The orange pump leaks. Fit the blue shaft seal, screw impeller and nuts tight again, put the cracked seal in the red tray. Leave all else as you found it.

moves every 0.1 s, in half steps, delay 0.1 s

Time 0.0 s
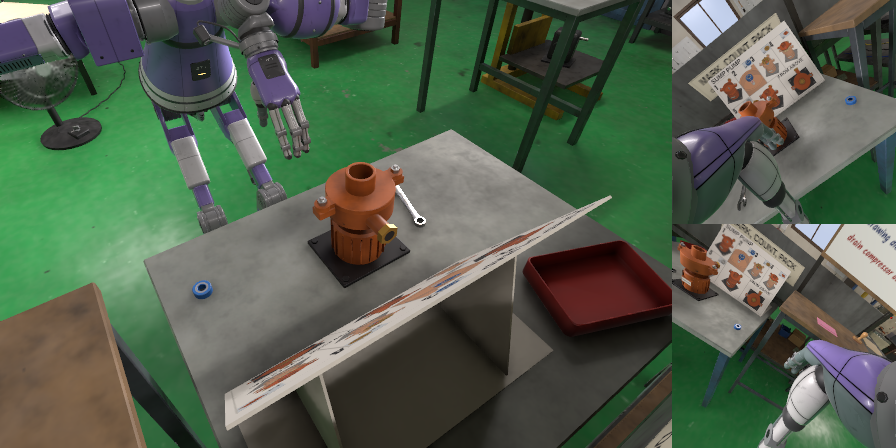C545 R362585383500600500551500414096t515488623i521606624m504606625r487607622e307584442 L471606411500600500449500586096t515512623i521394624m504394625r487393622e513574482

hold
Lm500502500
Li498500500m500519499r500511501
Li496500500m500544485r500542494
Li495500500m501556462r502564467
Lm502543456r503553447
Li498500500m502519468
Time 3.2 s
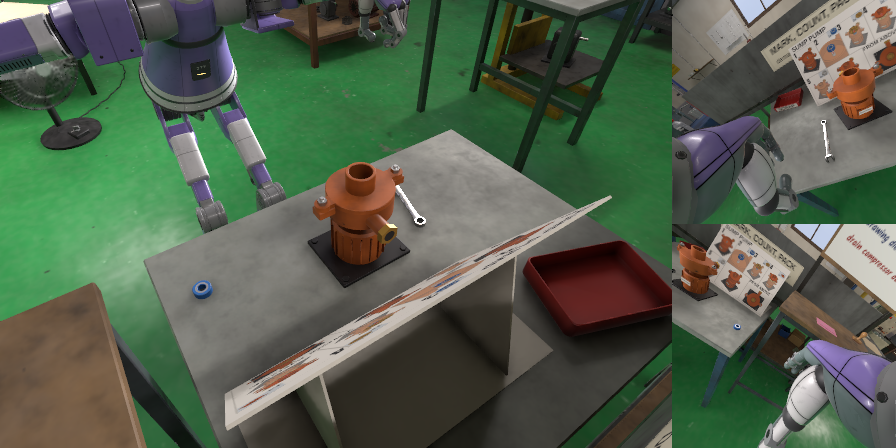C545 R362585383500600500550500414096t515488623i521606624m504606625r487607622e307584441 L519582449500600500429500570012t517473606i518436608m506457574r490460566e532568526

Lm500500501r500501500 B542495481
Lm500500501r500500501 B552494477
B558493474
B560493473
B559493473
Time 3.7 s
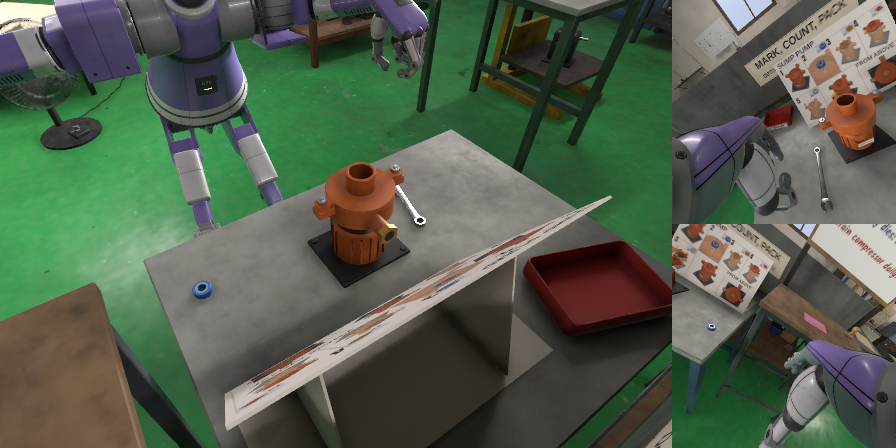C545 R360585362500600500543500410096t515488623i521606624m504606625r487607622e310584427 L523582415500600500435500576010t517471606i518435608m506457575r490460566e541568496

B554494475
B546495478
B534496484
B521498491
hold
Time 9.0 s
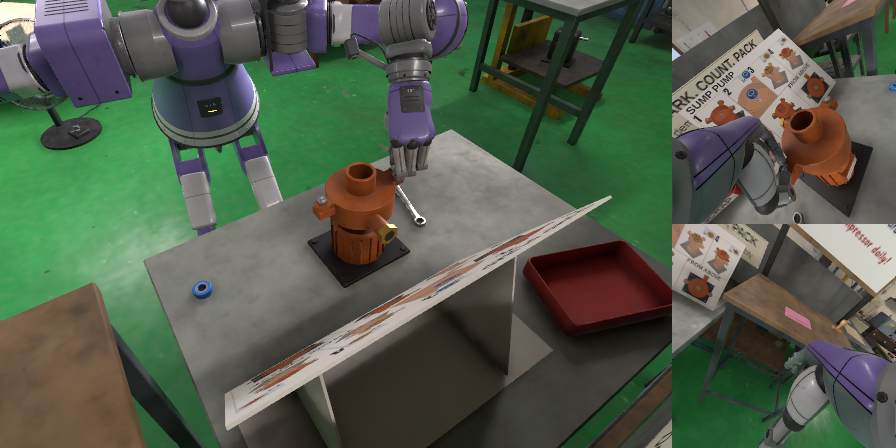C545 R357585342500600500536500407096t515488623i521606624m504606625r487607622e312584409 L522604381500600500495500600003t517468606i518442608m506457575r490460566e552580469

Lt501495498m500500497r500500497
L500500500500492500500t500495498i501507497m500500497r500500497
L499500503500454500500t500495498m500500497r500500497
L499500503502412499500m500500497r500500497e496488455
L499502503500390500500m500500497r500500497
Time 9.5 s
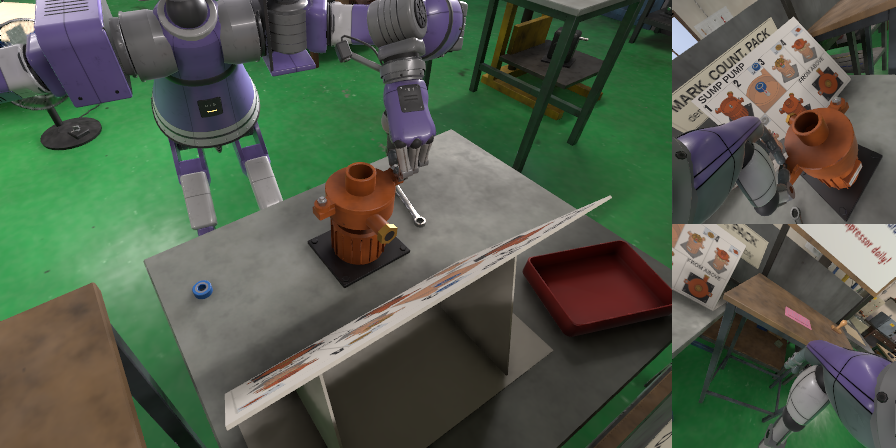C545 R357585342500600500536500407096t515488623i521606624m504606625r487607622e312584409 L522604381500600500473500596001t517466606i518442608m506457570r490460561e552580468

L499502503500386500500e482480413
L498502501500396500500m500500497r500499497e477464416
Re502502496 L497502502502404499500e471436428
L496502501502402499500m500500497r500499498e461400439
L497502502502396499500e446382442
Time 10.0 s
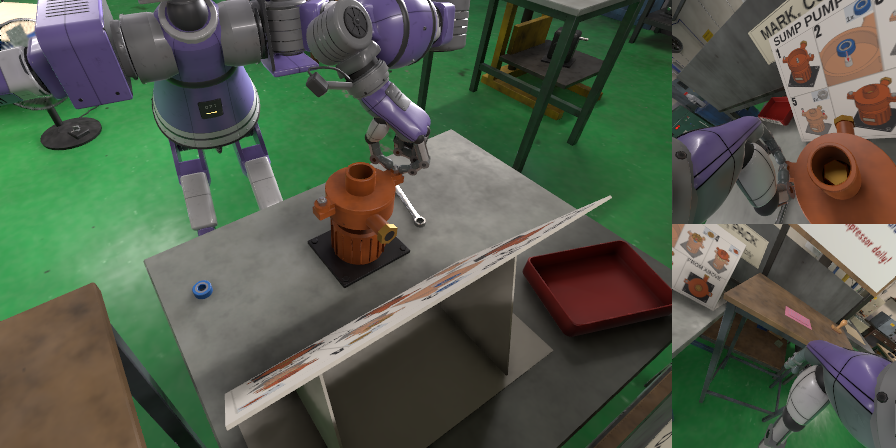C545 R357585342500600500536500407096t515488623i521606624m504606625r487607622e312585409 L521604382499600500405499531001t517466606i518442608m506457566r490459557e547571448

L499500503501426497500t501498499i501504498m500500499e456412464
L501498502502488499500t500500501i500501500m500500501r500500501
L502498499500546500500t500501500i500499500
L502500499500588500500t500502500i500498500e533512567
L502500499500608500500t500503501i500497500m500500501
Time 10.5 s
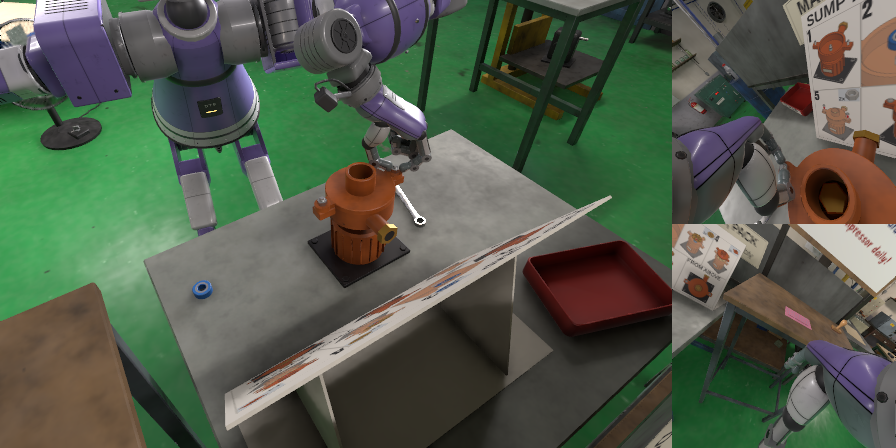C545 R357585342500600500536500407096t515488623i521606624m504606625r487607622e312585409 L521604382500600500401500515002t517467606i518441609m506457565r490459558e541555444

L502500499500614500500t500504501i500497500
L502500499500618500500t500503500i500497500
L502500499500618500500t500501499i499497499m500500503r500501503
L501498497498616501500t500495499i500506499m500500508r500501508
L502498496498608501500t500495500i500506499
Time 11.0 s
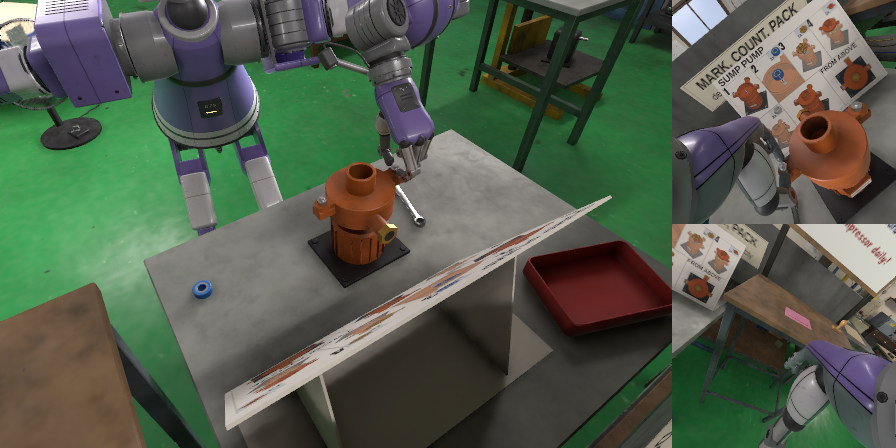C545 R357585342500600500536500407096t515488623i521606624m504606625r487607622e312585409 L521604381501600501465499594008t517470606i518437608m506457567r490459559e550565467

L501500497499604503500i501505500
L501502497499600503500t500497501i500499500
L501502497499594503500t500501500i500502499
L501502497497548502500t501499498i501505497m500500498r500500498
L499502498498488501500t500498497i501506497m500500497r500500497e500494510
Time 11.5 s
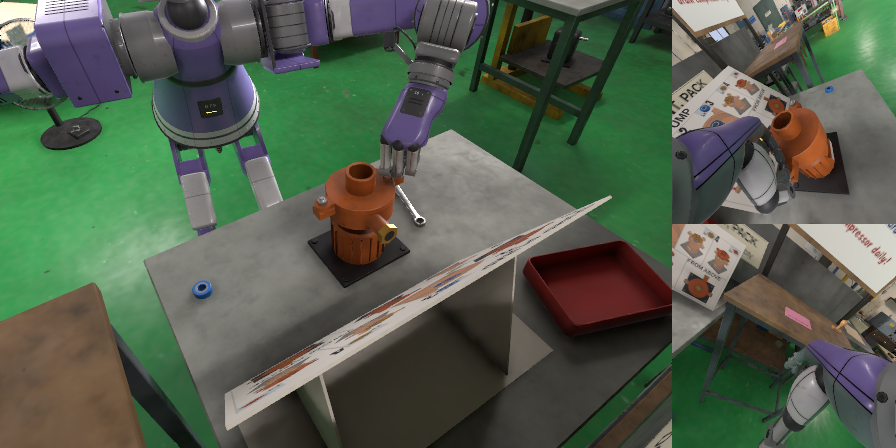C545 R357585342500600500536500407096t515488623i521606624m504606625r487607622e312585409 L521604381500600500552499585002t518466607i518441608m506457574r490460566e551571471

L501500502500438500500t500495498i501506498m500500497
L502500503500412500500t500495498i501506498m500500497r500500497
L502500503500400500500m500500497r500500497
L499502503500394500500i501507497m500500497
L499502503500390500500m500500497r500500497
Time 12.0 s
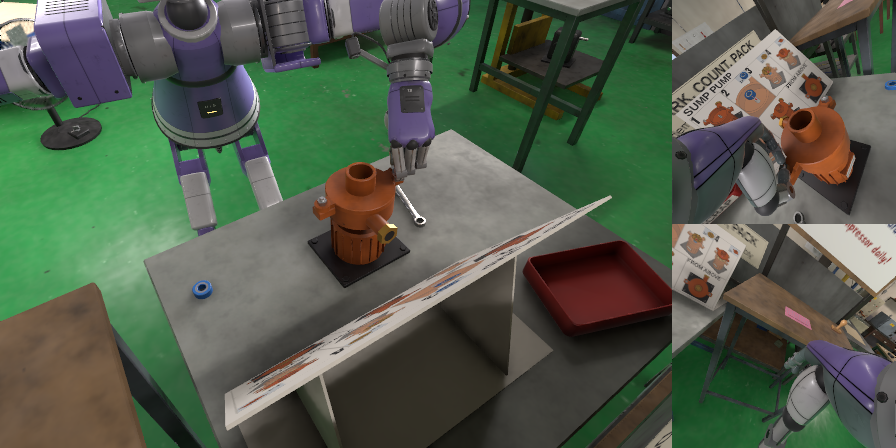C545 R357585342500600500536500407096t515488623i521606624m504606625r487607622e312585409 L522604381500600501487499599001t518466606i519442608m507457569r490459561e551569473

L499502503500386500500
L499502503500382500500m500500497r500499497
L498502501499384498500e467460401
L498502501501384497500
L497502502502386499500m500499498r500499499e449452411
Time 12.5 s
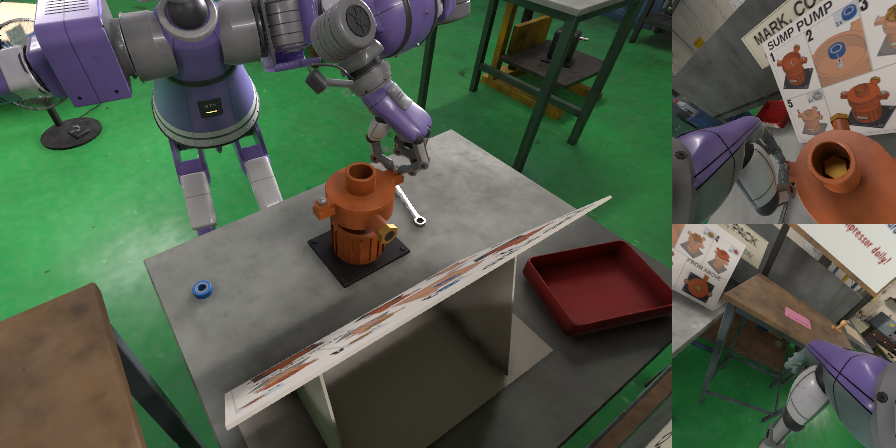C545 R357585342500600500536500407096t515488623i521606624m504606625r487607622e312585409 L521604382499600500407499537001t517466606i518442608m507457565r490459557e546561453

L498500501502412499500t501497499i501504498m500499499e454450439
L500498500501476497500t500499500i500501500m500500501r500500501
L502498499500538500500t500501500i500499500r500501501e512496528
L502500499500584500500t500502500i500498500
L502500499500608500500t500503500i500497500
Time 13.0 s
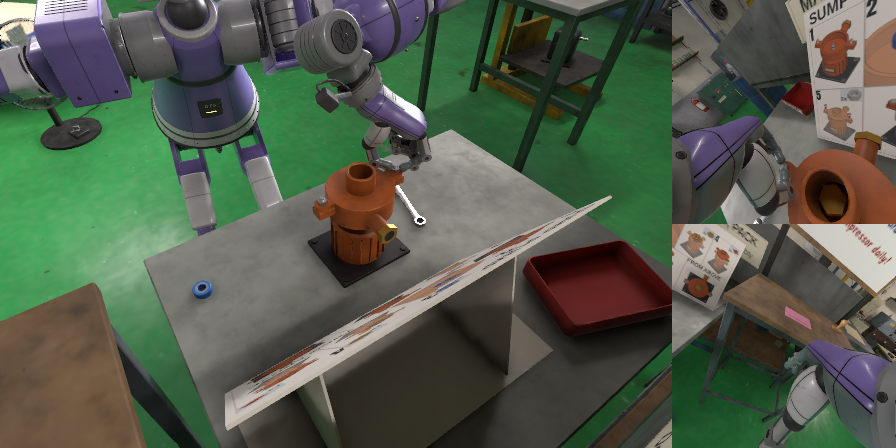C545 R357585342500600500536500407096t515488623i521606624m504606625r487607622e312585409 L521604382499600500401499513003t518467606i518441609m507456565r490459558e540553444

L502500499500616500500t500503500i500497500e545552595
L501500497500616500500t500503500i500497499e539564594
L501500497498616501500t500501500i499497499m500500502r500500501
L503498498498614501500t500495500i500506499m500500509r500501508
L503498498498608501500t500495500i500505500
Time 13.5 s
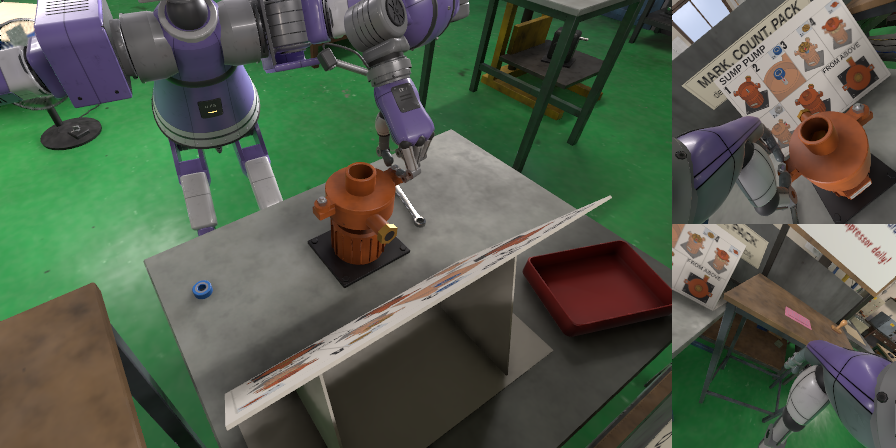C545 R357585342500600500536500407096t515488623i521606624m504606625r487607622e312585409 L521604381500600501465499594008t518470606i518437608m507456566r490459558e550565467

L501500497498602501500
L499502498498602501500i500499500
L501502497499598503500t500500499i501503498e499504481
L501502497499550503500t500498498i501505497m500500497r500500498
L499502498498492501500i501506497r500500497
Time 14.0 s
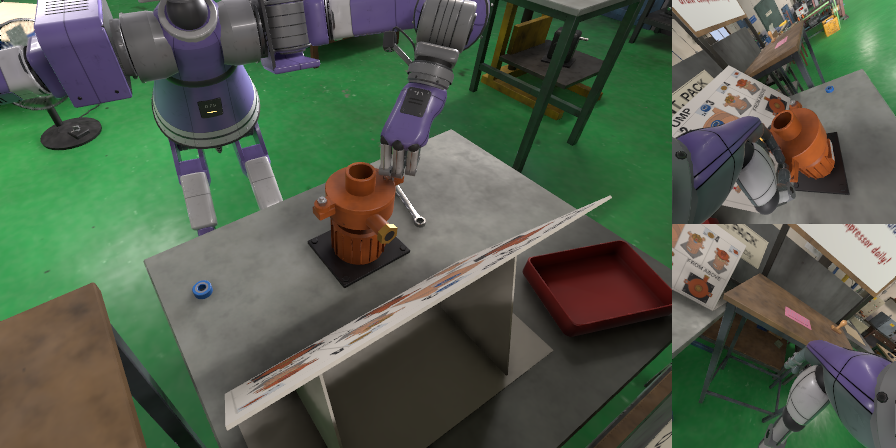C545 R357585342500600500536500407096t515488623i521606624m504606625r487607622e312585409 L522604381500600500551499586002t518466606i518441608m507456574r490460565e551571471

L501502502500444500500t500496499m500500497
L501500502500414500500t501495498i501505498m500500497r500500497
L501502502500400500500i501506498m500500497r500500497
L499502503500396500500m500500497
L499502503500392500500m500500497r500499497
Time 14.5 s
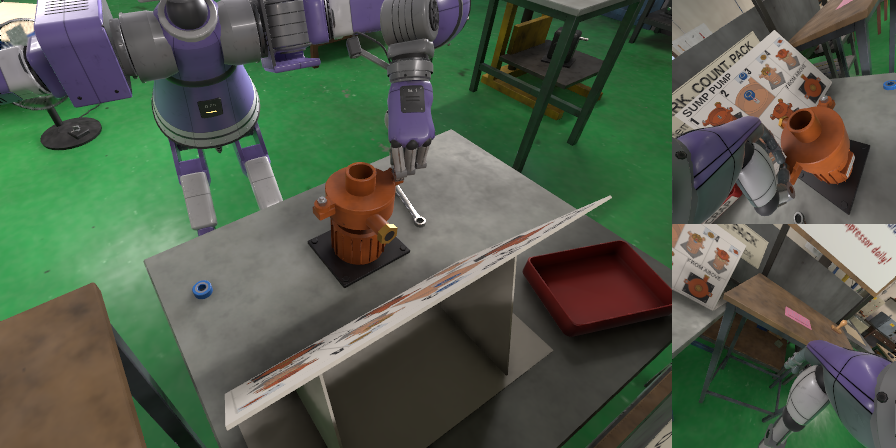C545 R357585342500600500536500407096t515488623i521606624m504606625r487607622e312585409 L522604381500600501489499599001t518466606i519442607m507456569r490460561e551570473

L499502503500386500500
L498502501500384500500m500500497r500499497
L498502501499384498500e467458401
L498502501501384497500m500500497r500499498e457452401
L497502499502382499500e446444406
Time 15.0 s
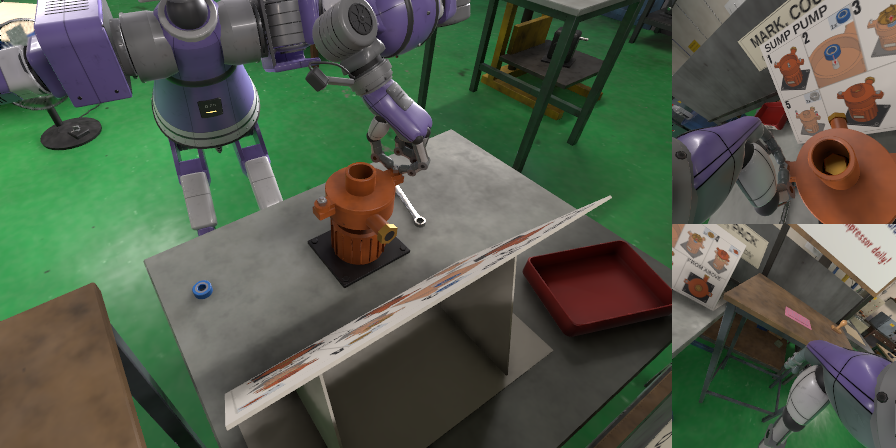C545 R357585342500600500536500407096t515488623i521606624m504606625r487607622e312585409 L521604382499600499408499539001t518466606i518442608m507456565r490458557e547562454

L497502499502400499500e449444431
L498500501502444499500m500499499r500499499
L500500500502484499500
hold
hold
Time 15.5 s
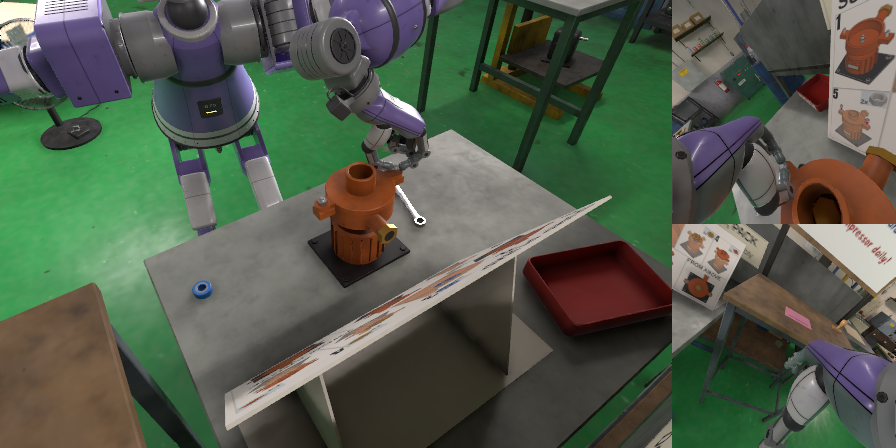C545 R357585342500600500536500407096t515488623i521606624m504606625r487607622e312585409 L521604382500600500401500483002t518466606i518442608m507455563r490457555e538552440

L502500499500518500500t500497499i500504498
L502500499500544500500t500499500i500501500
L503500498500576500500t500501500i500499500e528506556
L503500498501602502500t500502500i500498500
L501500497500614500500t500503501i500497500e547548591
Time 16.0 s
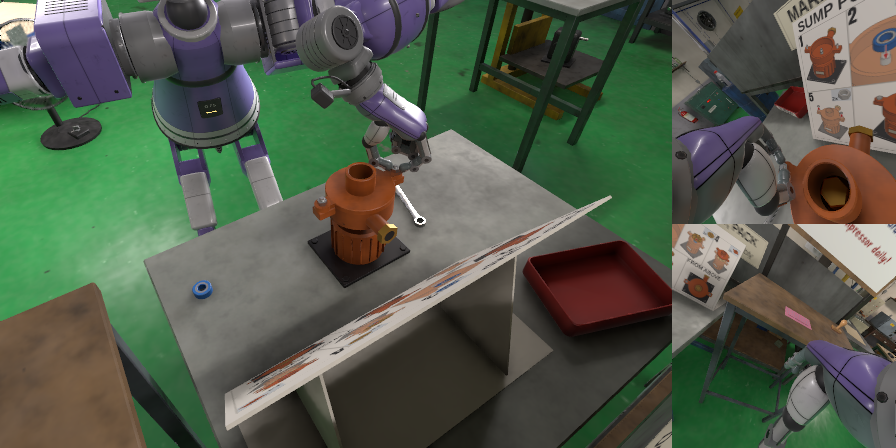C545 R357585342500600500536500407096t515488623i521606624m504606625r487607622e312585409 L521604382500600500403500525003t518467606i518441608m507455563r490457555e541553446

L501500497500618500500t500503501i500497500e546572592
L502500499500614500500t500503500i500497500
L503500498498616501500t500497500i500504500m499501512r500503511
L501500497498610501500t500495500
L501500497498602501500i501506500r500502509
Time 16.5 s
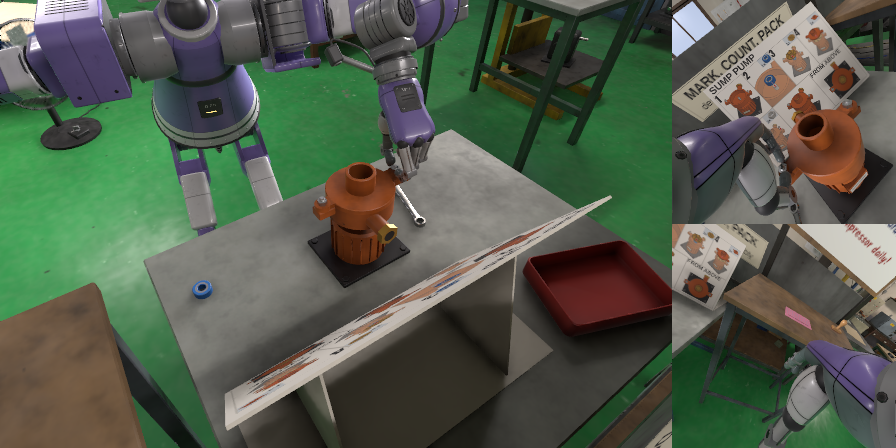C545 R357585342500600500536500407096t515488623i521606624m504606625r487607622e312585409 L522604381501600501476499597005t518469607i518440608m506457568r490459560e551567469

L501500497499602503500t500499499i500501499e502510513
L501502497499600503500t500499498i501503497m501500500
L501502497499574503500t500497497i501505496m500500497r500500497
L499502498499516503500t500495498i501506497
L500500500500460500500m500500497r500500497
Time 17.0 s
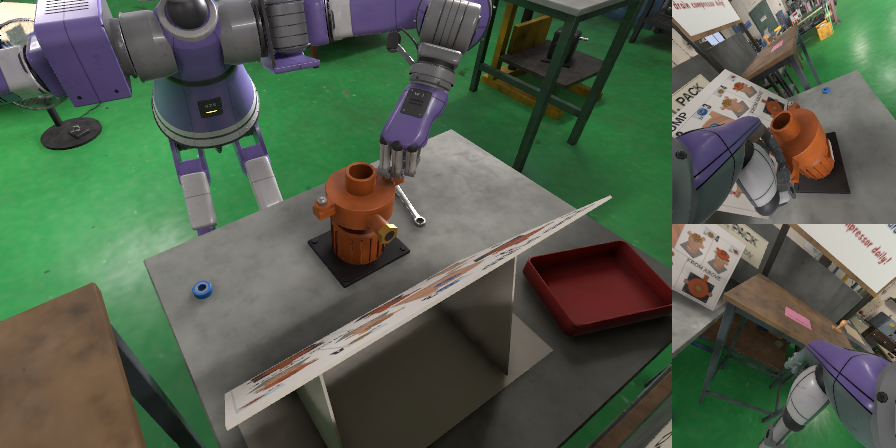C545 R357585342500600500536500407096t515488623i521606624m504606625r487607622e312585409 L521604380500600500552500585002t518466606i519442607m506457573r490460565e551571470

L499500503500422500500t500497499i500504499m500500497r500500497
L502500503500404500500t501496498i501505498m500500497r500500497
L501502504500396500500m500500497
L499502503500394500500t500495498i501507497m500500497r500499497
L498502501500392500500m500500497
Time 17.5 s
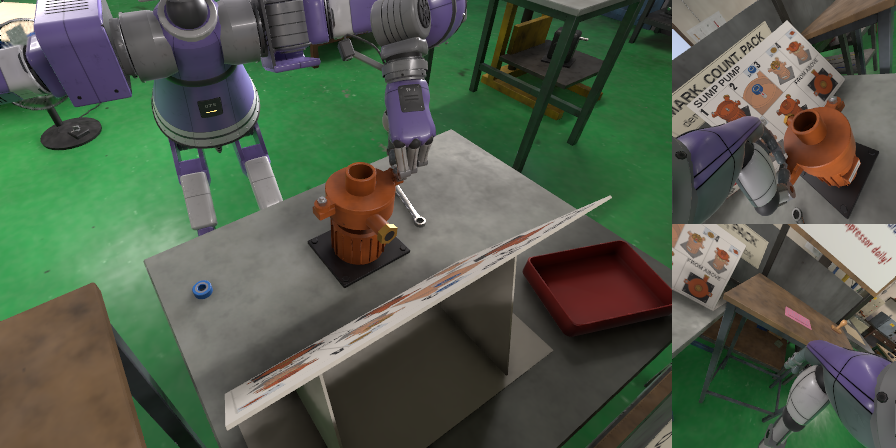C545 R357585342500600500536500407096t515488623i521606624m504606625r487607622e312585409 L522604381500600501477499597001t518466606i519442608m506456568r490460560e551569472

L498502501500386500500m500500497r500499497
L498502501500384500500t501495498m500500497e472460405
L498502501502384499500e462458400
L497502502502382499500m500499498r500499499e449446404
L496502501502390499500t501495498i501506497e445436422
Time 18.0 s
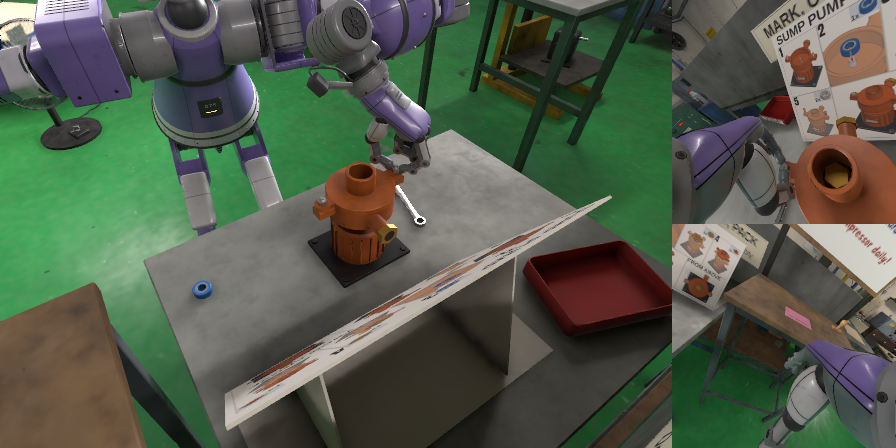C545 R357585342500600500536500407096t515488623i521606624m504606625r487607622e312585409 L521604382499600500404499527001t517466606i518442608m506456564r490459557e545561450

L497500499502444496500t500498499i500502499m500499500
L500498500502510499500t500501500i500499500m500501501r500501501e494482506
L502500499501566502500t500502500
L502500499500598500500t500503501i500498500
L502500499500614500500t500503501i500497500
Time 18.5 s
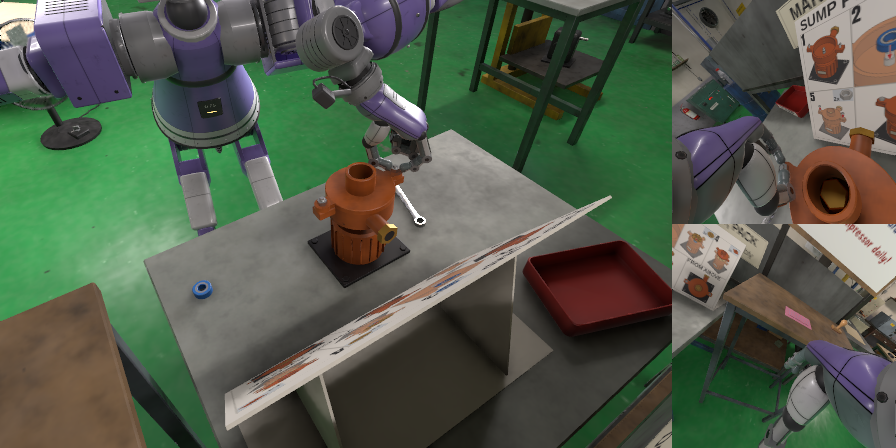C545 R357585342500600500536500407096t515488623i521606624m504606625r487607622e312585409 L521604382499600500403499522003t517467606i518441609m506456564r490459557e541553446

L502500499500618500500t500504500i500496499e544566593
L502500499500618500500t500502500i499495500m500500502r500500501
L503500498500614500500t500497500i500503500m500500510r500501509
L501500497498612501500t500495500i500505500
L501500497498608501500t500495500
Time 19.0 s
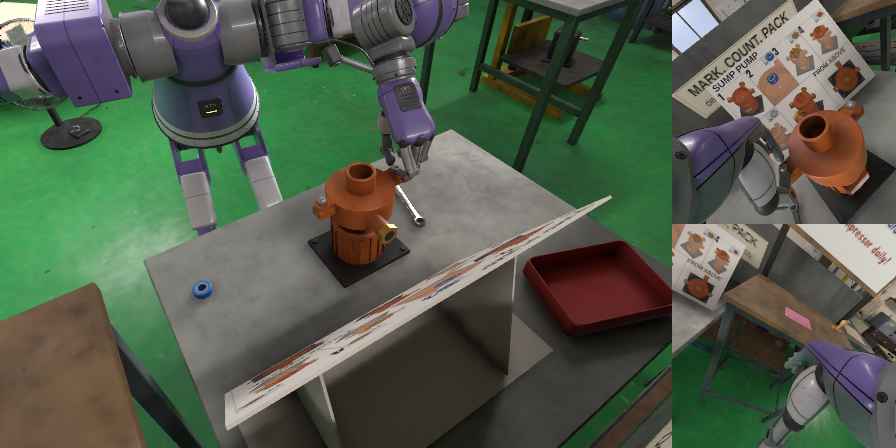C545 R357585342500600500536500407096t515488623i521606624m504606625r487607622e312585409 L521604381500600501474499597006t517469607i518438609m506457570r490460562e550566468

L501500497498600501500t500496500i501506500
L501502497499600503500t500500499i500502499
L501502497499578503500t500498498i501504497m500500499r500500498e498498479
L499502498499522503500t500496497i501505496m500500497r500500497
L500500500500464500500
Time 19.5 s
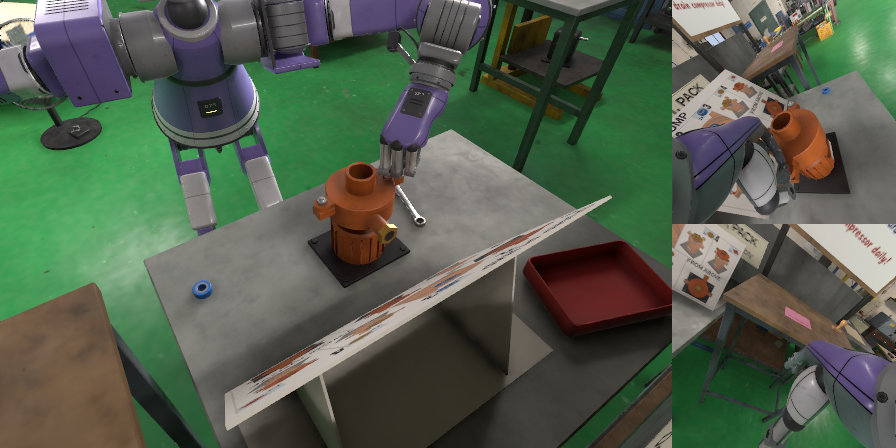C545 R357585342500600500536500407096t515488623i521606624m504606625r487607622e312585409 L521604380500600500553500585002t518467606i518443607m506457573r490460565e551570471

L499502503500426500500t501494498i501506498m500500497r500500497
L499502503500404500500m500500497r500500497
L501502504501396502500m500500497
L499502503500394500500m500500497r500500497
L499502503500388500500
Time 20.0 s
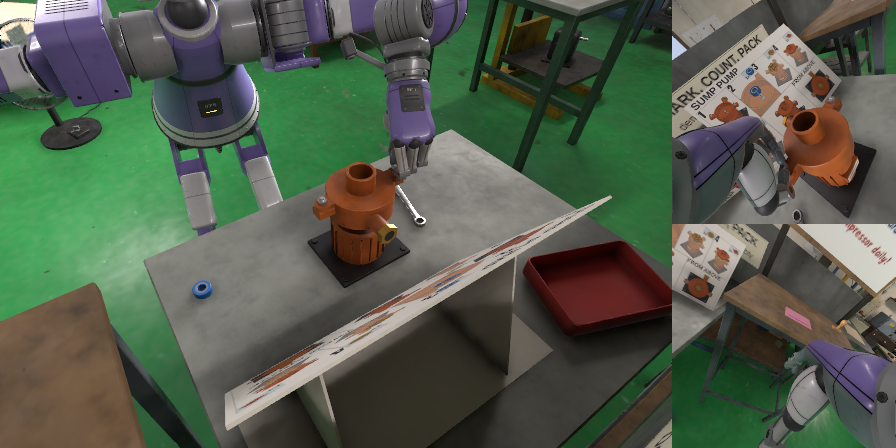C545 R357585342500600500536500407096t515488623i521606624m504606625r487607622e312585409 L522604381500600501479499598001t518466606i518442608m506457568r490460561e551569472

L497502502500386500500m500500497r500499497
L497502502500384500500e473464403
L497502502500382500500e462462398
L496502501502382499500m500499498r500499498e453456402
L496502501503386498500t501496498i501505497e443438416
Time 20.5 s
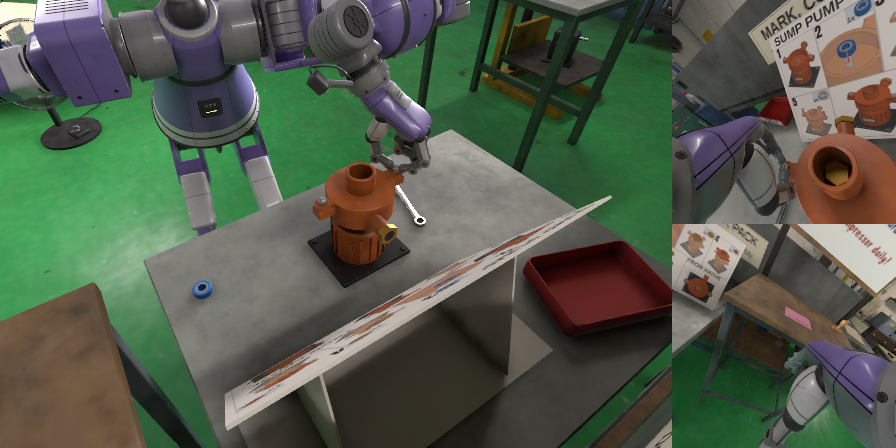C545 R357585342500600500536500407096t515488623i521606624m504606625r487607622e312585409 L521604382499600499404499529001t517466606i518442608m506456565r490459558e546561451

L497500499502436496500t500498499i500502499m500500499r500500499e461448456
L499498498501502497500t500501500i500499500m500501501r500501501
L502498499500560500500
L503500498500596500500t500503501i500498500e537514576
L502500499500610500500t500503501i500498500e544538591
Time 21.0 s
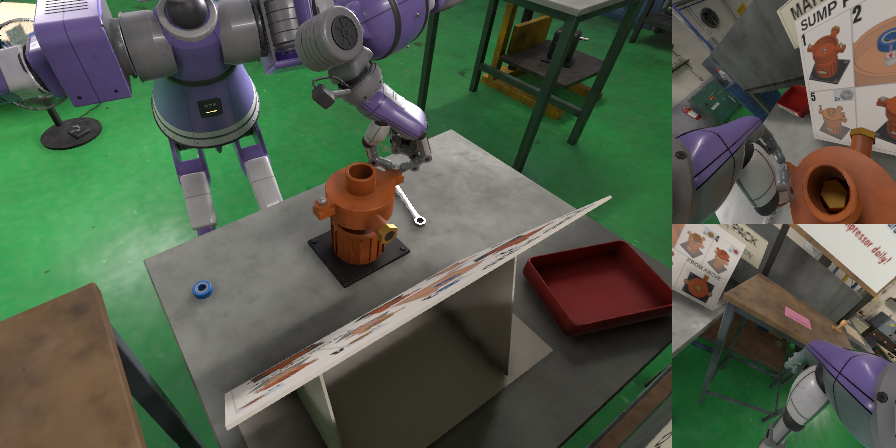C545 R357585342500600500536500407096t515488623i521606624m504606625r487607622e312585409 L521604382500600500402500521003t518467606i518441608m507457565r490459557e541553445

L502500499500618500500t500505501i500496500e547570594
L502500499500616500500t500503500
L503500498500614500500t500498500i500503500m500500509r500501509
L501500497498612501500t500495500i500506500
L501500497499606503500t500495500r500500507
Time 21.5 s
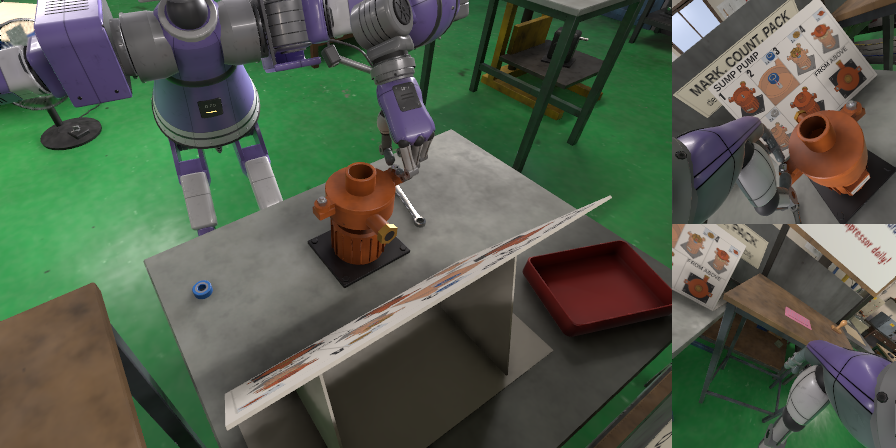C545 R357585342500600500536500407096t515488623i521606624m504606625r487607622e312585409 L522604381501600501472499596006t517470607i518439609m507457569r490460562e550566468

L501500497499602503500t500496499i500501499
L499502498499600503500t500501499i501502498
L501502497499588503500t500499498i501504497r500500499e499502477
L501502497499552503500t500497498i501507497m500500497r500500497
Lt501495498
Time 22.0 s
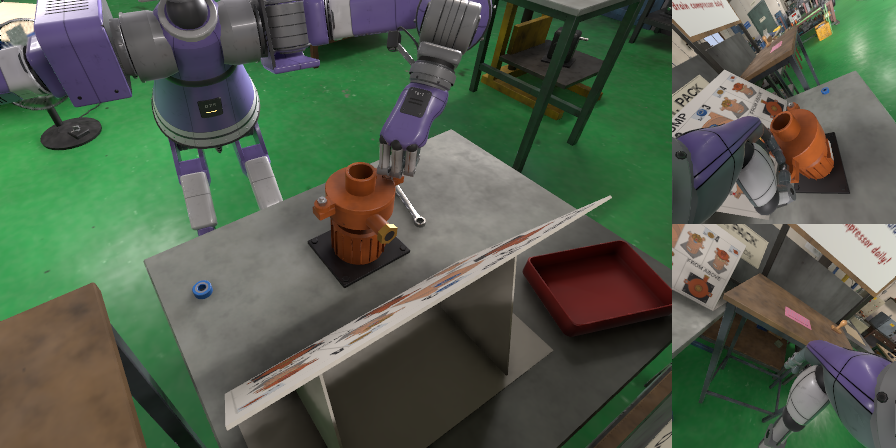C545 R357585342500600500536500407096t515488623i521606624m504606625r487607622e312585409 L521604380500600500556500583002t518467606i519443607m507457574r490460565e551571470

Lt500494498i501506498m500500497r500500497
Lm500500497r500500497
L498502501500494500500m500500497
L500502500500476500500i501507497m500500497r500500497
L501502502500454500500
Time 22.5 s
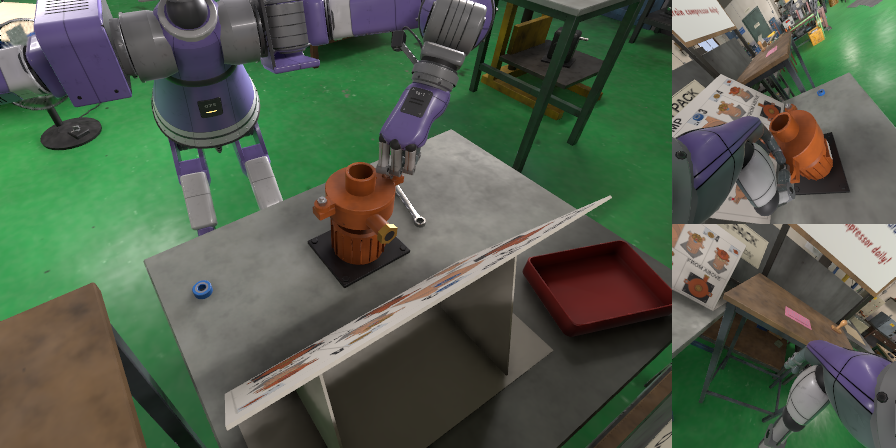C545 R357585342500600500536500407096t515488623i521606624m504606625r487607622e312585409 L521604380500600500554500584001t517466606i519443608m507457568r490460561e551570470

L501502502500428500500m500500497r500499497
L501502502500408500500
L501504504500398500500
L499502503500392500500m500499498r500499498
L499502503500390500500
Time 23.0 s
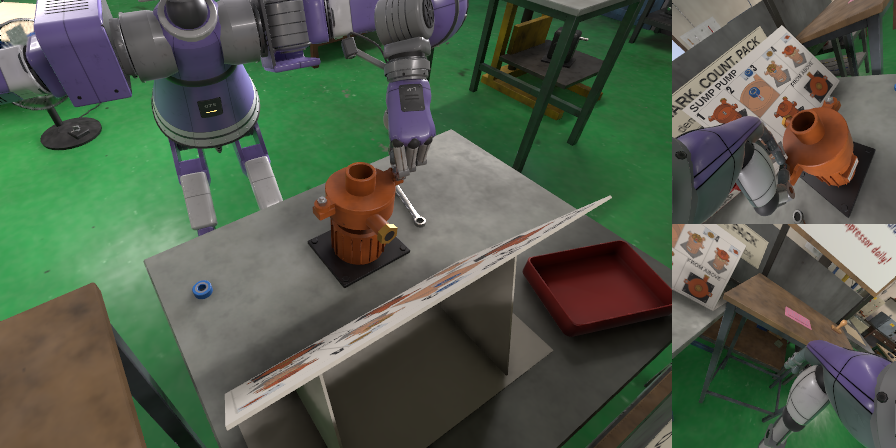C545 R357585342500600500536500407096t515488623i521606624m504606625r487607622e312585409 L522604381500600501481500598001t517466606i518442608m507457565r490459558e551569472

L499502503500388500500
L497502502500382500500e474462404
L497502502499382498500e463458399
L497502502501382497500e453452402
L497502499502386499500t501496498i501506497m500499499r500499500e447450415
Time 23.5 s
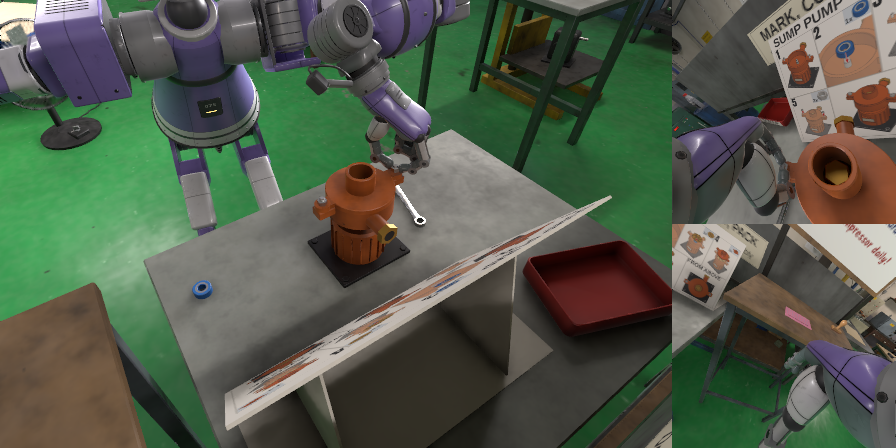C545 R357585342500600500536500407096t515488623i521606624m504606625r487607622e312585409 L521604382499600500405499530002t517466606i518442608m507456564r490458556e546561451

L497500499502432499500t501498499i501503499
L500500500501498497500t500501500i500499500m500501500r500501500
L502500499500556500500m500501501r500501500e520500540
L503500498500594500500t500502500i500498500
L502500499500612500500t500503501i500498500
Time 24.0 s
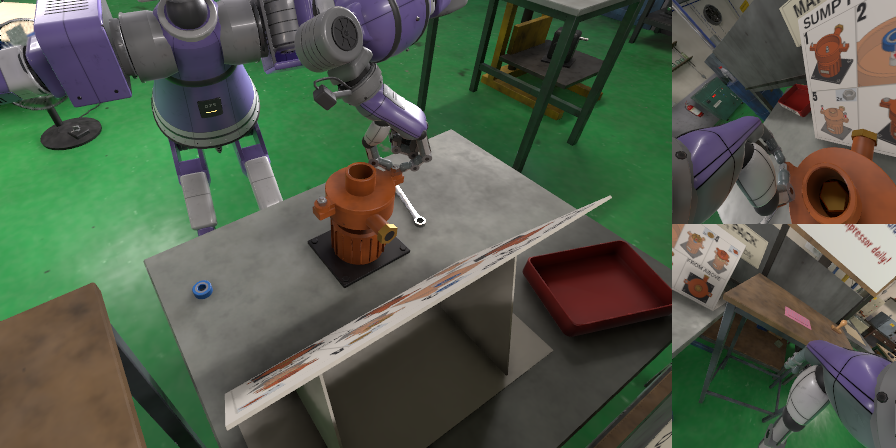C545 R357585342500600500536500407096t515488623i521606624m504606625r487607622e312585409 L521604382500600500402500519003t517467606i518441609m507456564r490458556e541555445

L502502499500616500500t500505502i500496500
L502500499500618500500t500504500i499496500
L501498497498616501500t501499499i500501499m500501508r500501507
L501498497498610501500t500494499i500506499m499501510r500502510
L501498497498606501500t500495500r500501509
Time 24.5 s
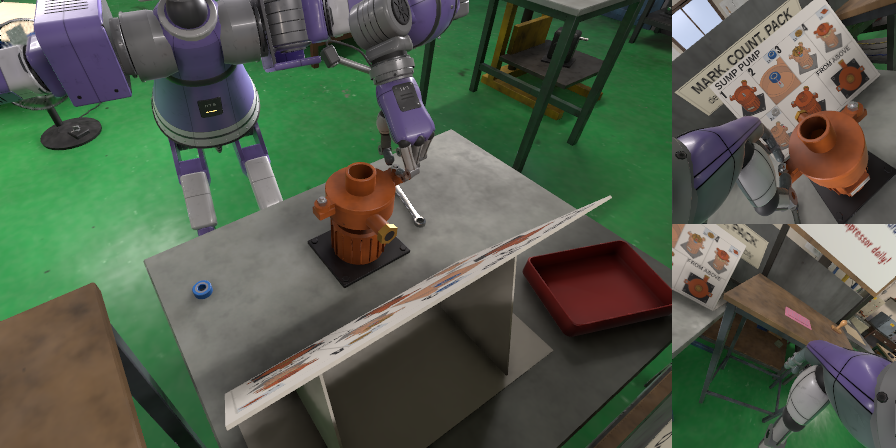C545 R357585342500600500536500407096t515488623i521606624m504606625r487607622e312585409 L521604381501600501470499595008t518471606i518438608m507457568r490459559e550565468

L501500497499604503500t500496500i501505500
L501502497499600503500t500501500i500501500
L501502497499588503500t500499499i500503498m500499500r500500499
L499502498498534501500t501497498i501505497m501500497r500500497e499498491
L500502500498476501500t500495497i501506496
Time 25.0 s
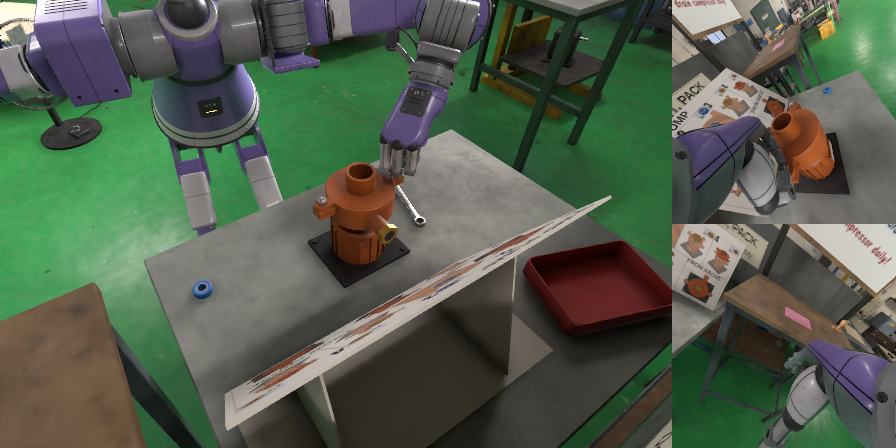C545 R357585342500600500536500407096t515488623i521606624m504606625r487607622e312585409 L521604380500600500553499585003t518467606i518442608m506457573r490460565e551571470

L502500503500432500500t500496498i501504498m500500497r500500497
L502500503500408500500t500496498i501505498m500500497r500500497
L501500502500396500500t501495498m500500497
L499500503498396501500i501507497m500500497r500500497
L499500503498392501500m500500497r500499497
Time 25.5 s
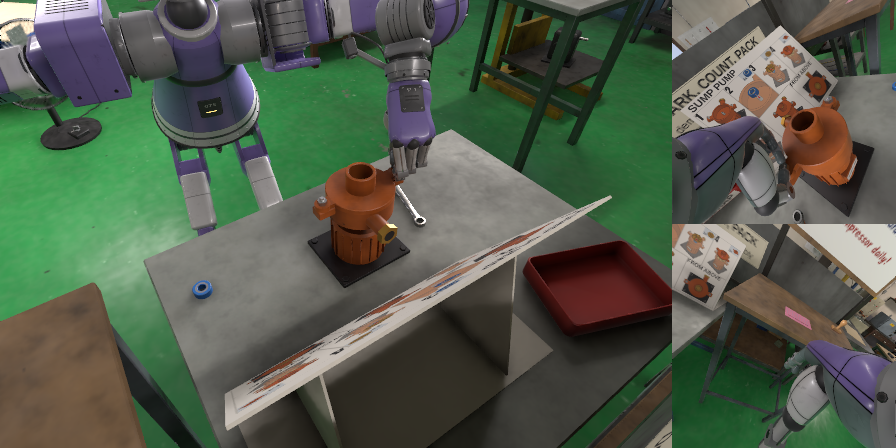C545 R357585342500600500536500407096t515488623i521606624m504606625r487607622e312585409 L522604381500600501484499599001t517466606i519442608m507457568r490460561e551569472

L498500501500384500500m500500497
L498500501502382499500m500500497r500499497e474462401
L498500501501384497500e463456399
L498502501501382497500e454456400
L496502501502384499500m500499499r500499499e446448413
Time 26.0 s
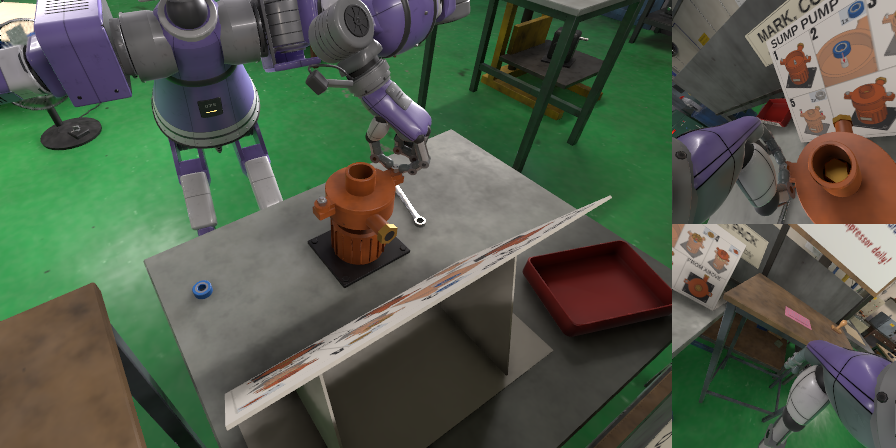C545 R357585342500600500536500407096t515488623i521606624m504606625r487607622e312585409 L521604382499600500405499532001t518466606i518442608m507457564r490458557e546560452

L497500499502426499500t500498499i500503499e459452450
L499496498501490497500t500501500i500501500m500500501r500500501
L502498499499550498500i500499500m500501501r500501501
L502500499500592500500t500502500i500498499
L502500499500610500500t500503500i500497499
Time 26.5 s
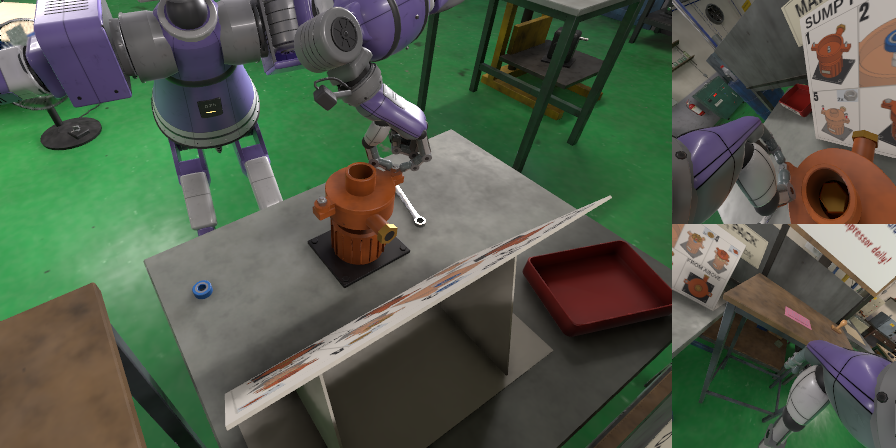C545 R357585342500600500536500407096t515488623i521606624m504606625r487607622e312585409 L521604382500600500401500516003t518467606i518441609m507457564r490458557e540553445

L502500499500618500500t500504501i500497499e545560595
L502500499500616500500t500503500i500497500
L503500498500618500500t500500501i500499500m500500506r500501505
L501498497498610501500t500495500i500505500m500500510r500501509
L501498497498606501500i500505500
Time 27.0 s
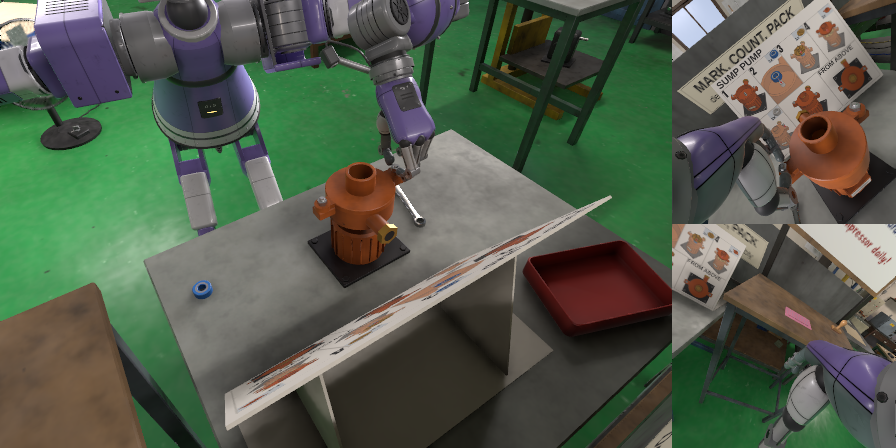C545 R357585342500600500536500407096t515488623i521606624m504606625r487607622e312585409 L522604381501600501468499595008t518470607i518438608m507457567r490459559e550566468

L501500497499604503500t500495499i500505500
L501502497499600503500t500500499i500501500
L501502497499590503500t500499499i501502499m500499499
L499502498499540503500t500497498i501505497m500500497r500500497e499500488
L500502500498480501500t500496498i501506497
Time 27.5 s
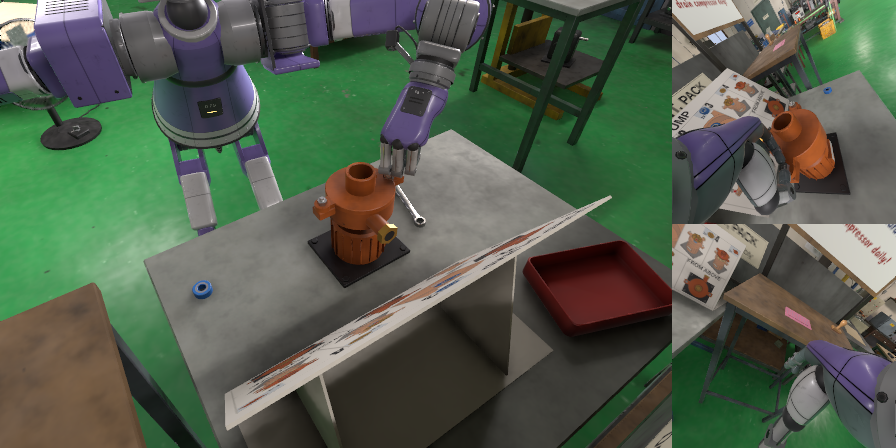C545 R357585342500600500536500407096t515488623i521606624m504606625r487607622e312585409 L521604380500600500553500585002t518467606i519442608m507457574r490460566e551571470

L501500502500434500500i500504498m500500497r500500497
L501502502502410499500i501505498m500500497r500500497
L501502502500400500500t501495498m500500497
L499502503498396501500i501506497m500500497r500500497
L499502503500390500500t501495498m500500497r500500497
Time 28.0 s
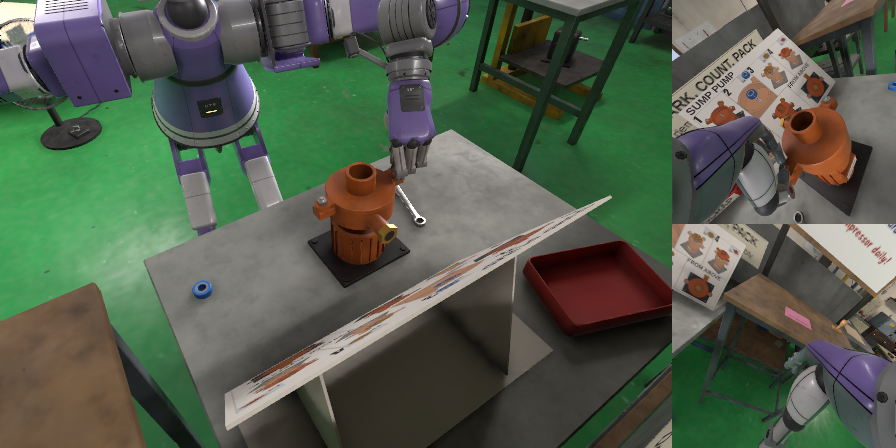C545 R357585342500600500536500407096t515488623i521606624m504606625r487607622e312585409 L522604381500600500486500599001t517466606i519442608m507457569r490459561e551570472

L499502503500384500500i501507497m500500497
L498502501500384500500m500500497r500499497e476462408
L498502501500382500500m500500497e463454399
L498502501502384499500e456456402
L496502501503386498500m500499498r500499499e445442412
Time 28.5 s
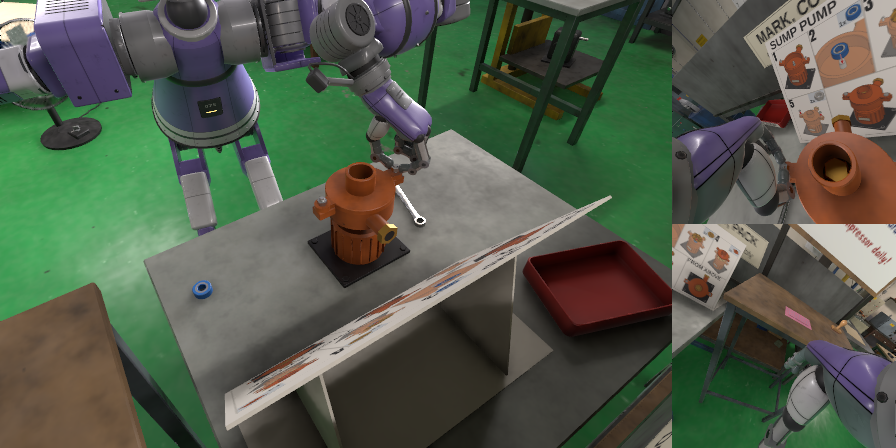C545 R357585342500600500536500407096t515488623i521606624m504606625r487607622e312585409 L521604382499600499406499534001t517466606i518442608m507457564r490459557e546561453

L497502499502410496500e451444439
L498500501501454497500
hold
hold
Lt501497499i501505497m500499500r500499500
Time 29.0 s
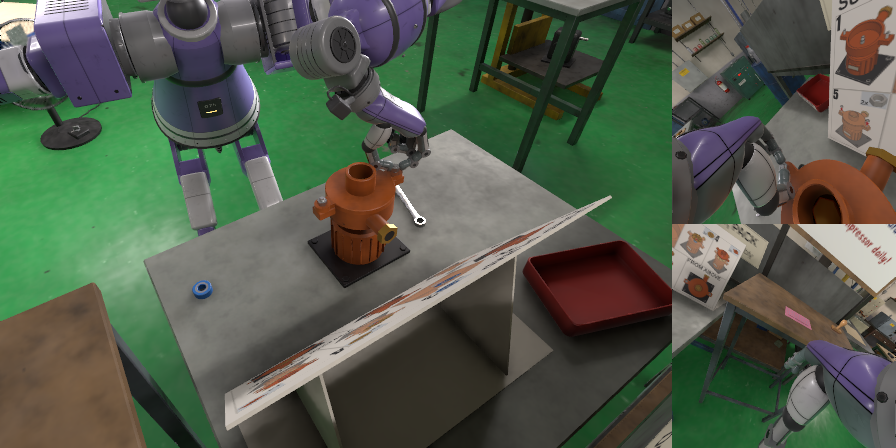C545 R357585342500600500536500407096t515488623i521606624m504606625r487607622e312585409 L521604382500600500401500483002t517466606i518442608m507456563r490458556e538552440

Lt501499500i501503498m500500501
Lm500500502r500500502
L500502500m500501503
Lr500501502
hold
Lt500498499i500504498m500500501
Lt500497499
